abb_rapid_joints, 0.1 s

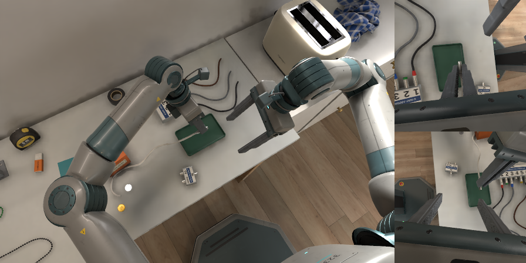R joints 73 39 -47 131 -86 97 13, 472 -99 962, 11 43 -90, 97 -25 0, 90. L joints 85 16 -76 86 -73 93 -16, 562 -38 889, -32 -26 -91, -94 0 33, 10. Torso joints 577. Camera 316 162 1649, 29 -22 -93, -51 -86 4
T_ROB_R: MoveAbsJ [72.8,38.9,-47.3,131.5,-85.7,96.8,12.6], vmax, fine, tool0;
T_ROB_R: g_MoveTo 90.2;
T_ROB_L: MoveAbsJ [84.8,16.0,-76.2,86.2,-73.2,93.4,-15.6], vmax, fine, tool0;
T_ROB_L: g_MoveTo 9.8;
Set_torso [577.5];

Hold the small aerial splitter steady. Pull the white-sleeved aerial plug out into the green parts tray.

T_ROB_L: MoveAbsJ [81.0,19.7,-77.1,95.9,-83.4,83.1,-12.6], vmax, fine, tool0;
T_ROB_L: g_MoveTo 0.0;
